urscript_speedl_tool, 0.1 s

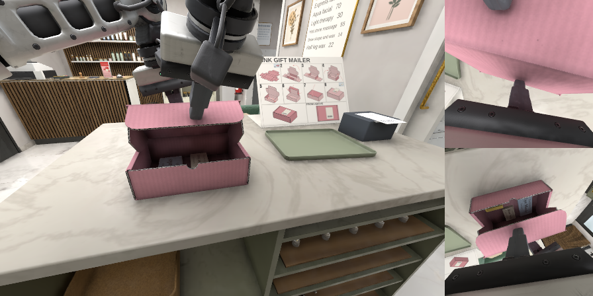R -43 71 278, -30 82 49, -94 -17 -29, 0. L -94 117 385, 18 97 18, -97 20 -16, 0. Base. Head -12 27. Camera 1122, 0 45 89, 100 0 0

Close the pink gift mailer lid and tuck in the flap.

speedl(in_tool([0.000, 0.000, 0.000, 0.00, 0.00, 0.00]), a=5) # right
rq_move(255) # right
speedl(in_tool([0.000, 0.000, 0.000, 0.00, 0.00, 0.00]), a=5) # left
rq_move(255) # left
set_base([0.000, 0.000, 0.00])
set_head([0.00, 0.00])
